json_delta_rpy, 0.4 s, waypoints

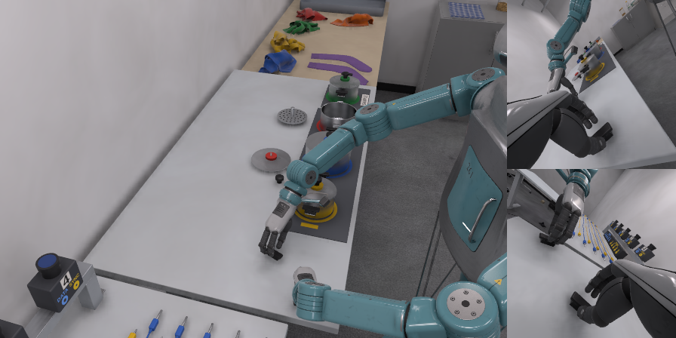R 607 -13 884, 11 14 -98, 61 77 18, 27, tips 15 26 124, 21 68 126, 4 68 125. L 535 149 884, 1 -18 -98, -10 98 -18, 28, tips 15 -26 124, 21 -68 126, 4 -69 126. Base. Camera 642 836 1796, 2 -80 -60, -100 -3 0

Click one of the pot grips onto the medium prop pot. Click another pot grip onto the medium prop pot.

{"right": {"position": {"x": 0.0, "y": -0.1, "z": -11.7}, "rotation": {"roll": 0.0, "pitch": -0.1, "yaw": 0.0}, "grip": 0.29, "thumb": {"thumb_x": 0.1, "thumb_y": -0.3, "thumb_z": 0.0}, "index": {"index_x": 0.0, "index_y": 0.2, "index_z": 0.0}, "middle": {"middle_x": 0.0, "middle_y": 0.1, "middle_z": 0.4}}, "left": {"position": {"x": -0.2, "y": -0.1, "z": -11.0}, "thumb": {"thumb_x": 0.1, "thumb_y": 0.0, "thumb_z": 0.0}, "index": {"index_x": 0.0, "index_y": -0.2, "index_z": 0.0}, "middle": {"middle_x": 0.0, "middle_y": 0.1, "middle_z": 0.0}}}
